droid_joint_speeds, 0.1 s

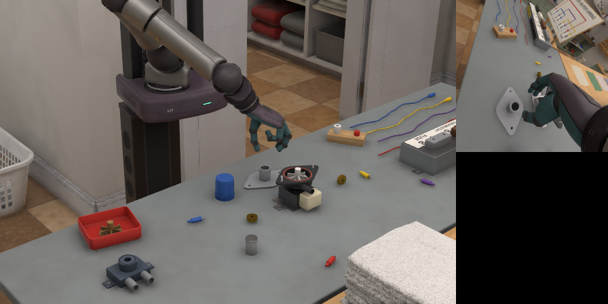R joints 49 47 65 109 -12 32 -61, 483 110 109, 0 0 -100, 31 95 0, 43, tips 15 18 124, 24 76 125, 6 76 125, -10 40 66, -22 39 60. Torso joints 728. Base. Camera 2046 -820 1014, -79 41 -45, 46 89 0

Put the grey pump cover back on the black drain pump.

[-0.05, 0.12, -0.14, 0.08, -0.08, -0.18, -0.05, 0.55, 0.000, 0.000, 0.000, 0.000, 0.000, 0.000, 0.000, 0.000, 0.000, 0.000, 0.000, 0.000, 0.000, 0.000, 0.000, 0.000, 0.000, 0.000, 0.00]
